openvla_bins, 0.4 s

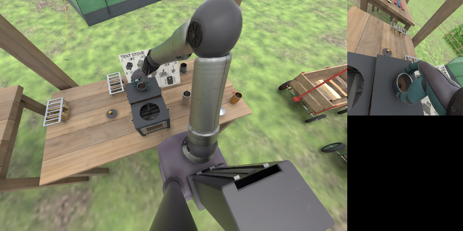R -194 -179 713, 0 44 90, -98 -17 8, 50, tips 15 14 124, 24 79 125, 7 79 125, -10 43 56, -22 42 51. Base. Camera 801, 0 -44 -90

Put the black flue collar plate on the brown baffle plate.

127 131 137 130 130 127 93 128 128 128 128 128 128 128 128 128 128 128 128 128 128 128 128 128 128
